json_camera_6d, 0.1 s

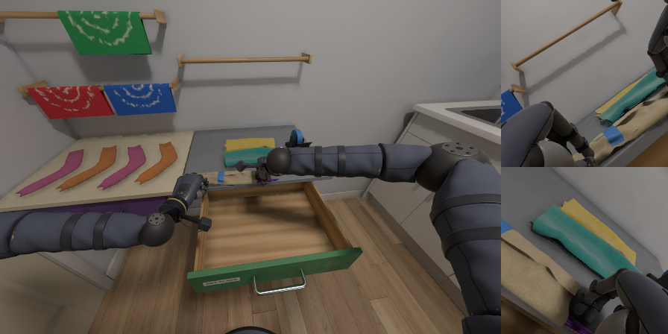R 45 48 644, -2 70 72, -12 -71 69, 25, tips 15 27 125, 24 66 125, 6 67 126, -10 40 66, -21 39 60. L -155 71 579, 15 17 97, -10 98 -15, 0, tips 15 -43 123, 17 -54 126, 6 -43 69, -10 -41 61, -21 -40 55. Base. Head 0 39. Camera 1256, 0 -78 -63
{"right": {"position": [0.045, 0.048, 0.644], "rotation": [-0.992, 0.076, -0.100, -0.124, -0.713, 0.690], "gripper": 0.025, "thumb": [0.015, 0.027, 0.125], "index": [0.024, 0.066, 0.125], "middle": [0.006, 0.067, 0.126], "ring": [-0.010, 0.040, 0.066], "little": [-0.021, 0.039, 0.060]}, "left": {"position": [-0.155, 0.071, 0.579], "rotation": [0.983, 0.073, -0.169, -0.100, 0.983, -0.154], "gripper": 0.000, "thumb": [0.015, -0.043, 0.123], "index": [0.017, -0.054, 0.126], "middle": [0.006, -0.043, 0.069], "ring": [-0.010, -0.041, 0.061], "little": [-0.021, -0.040, 0.055]}, "base": [0.000, 0.000, 0.000], "head": [-0.001, 0.681]}

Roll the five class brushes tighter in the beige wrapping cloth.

{"right": {"position": [0.045, 0.048, 0.644], "rotation": [-0.992, 0.076, -0.100, -0.125, -0.714, 0.689], "gripper": 0.022, "thumb": [0.015, 0.030, 0.125], "index": [0.024, 0.064, 0.125], "middle": [0.006, 0.064, 0.126], "ring": [-0.010, 0.040, 0.066], "little": [-0.021, 0.039, 0.060]}, "left": {"position": [-0.155, 0.070, 0.578], "rotation": [0.983, 0.074, -0.169, -0.100, 0.983, -0.154], "gripper": 0.000, "thumb": [0.015, -0.046, 0.122], "index": [0.017, -0.051, 0.125], "middle": [0.006, -0.043, 0.069], "ring": [-0.010, -0.041, 0.061], "little": [-0.021, -0.040, 0.056]}, "base": [0.000, 0.000, 0.000], "head": [-0.002, 0.681]}
